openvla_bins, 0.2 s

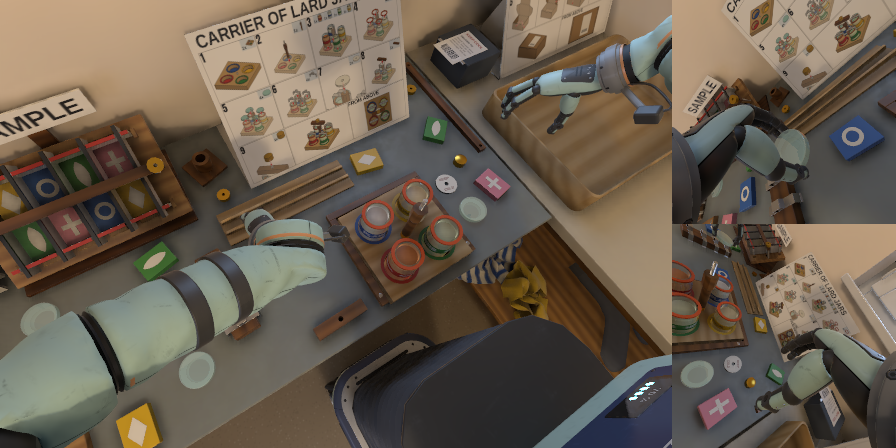R 332 -178 591, -6 41 91, -91 -40 12, 68, tips 12 -1 105, 18 79 106, 3 79 105. L -113 30 582, -6 41 91, 64 72 -28, 53, tips 13 -6 105, 18 -71 105, 3 -72 105. Base. Camera 656, 6 -41 -91

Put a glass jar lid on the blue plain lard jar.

128 128 128 128 128 128 215 128 128 128 128 128 128 128 128 128 165 114 130 126 137 148 119 128 129 128 128 127 128 129 128 128 128 128 128
